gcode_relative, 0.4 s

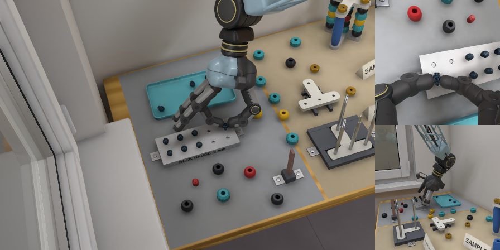R 642 303 814, -44 24 -87, 16 97 19, 8, tips 0 -17 158, 30 115 165, 0 14 160, -30 113 166. Base. Camera -47 462 1715, 62 -6 -78, -19 -98 -8

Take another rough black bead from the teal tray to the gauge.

G91 G1 X-0.3 Y-0.2 Z4.8 A0.0 B0.0 C0.0 S0.0
M100 (index) 0.0 -5.5 3.9
M100 (ring) 0.0 -3.3 1.0
